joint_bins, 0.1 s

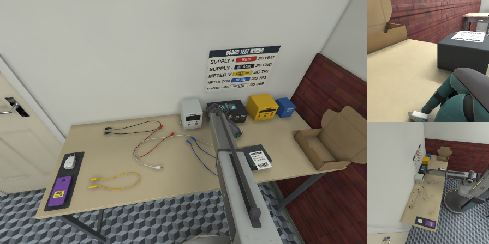R joints 1 74 289 -47 -99 172, 745 -183 18, 26 -59 -77, -92 -40 0, 0, tips 15 36 122, 16 60 122, 7 36 86, -8 32 79, -18 32 70. Torso joints 688. Base. Head 0 46. Camera 35 171 849, 69 0 -72, 0 -100 0

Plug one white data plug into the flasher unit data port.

128 129 123 126 131 123 0 129 137 124 130 121 126 128 127 126 128 127 126 128 128 127 128 128 128 128 128 128
